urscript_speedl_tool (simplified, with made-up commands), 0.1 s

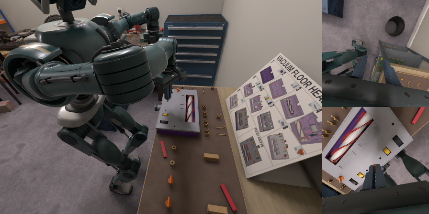R 16 382 503, 1 100 -1, -65 0 -76, 4. L -50 342 890, 0 100 1, 99 0 -14, 40. Base. Camera 507, -3 66 75, 100 4 0

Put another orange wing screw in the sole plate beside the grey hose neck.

right: speedl(in_tool([-0.074, -0.104, 0.026, 0.01, -0.02, -0.51]), a=5)
right: rq_move(255)
left: speedl(in_tool([0.000, 0.000, 0.000, 0.00, 0.00, 0.00]), a=5)
left: rq_move(163)
set_base([0.000, 0.000, 0.00])
